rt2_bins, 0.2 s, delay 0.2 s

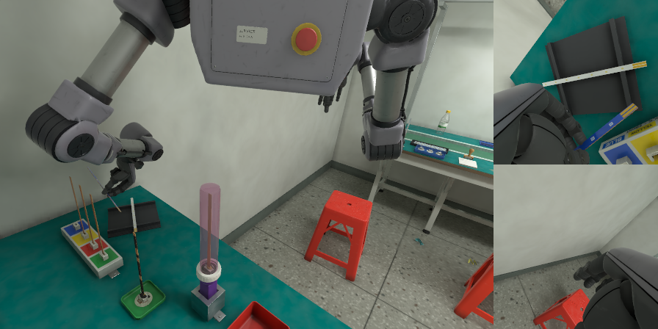R 479 -200 415, 0 0 -100, 100 0 0, 96, tips 15 -12 123, 26 105 124, 5 106 125, -16 106 122, -40 102 103. L 125 501 134, -53 62 -58, -68 9 72, 4, tips 15 -38 124, 21 -58 125, 5 -57 125, -12 -43 55, -28 -39 51. Base. Camera -568 -18 643, 89 8 -44, 13 -99 8

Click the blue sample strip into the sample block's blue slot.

0 128 128 128 128 128 128 0 128 128 128 128 128 128 128 128 128 128 128 128 128 128 128 123 136 130 150 125 147 255 128 128 128 128 128 128 128 128 128 128 128 128 128 128 128 128 128 128
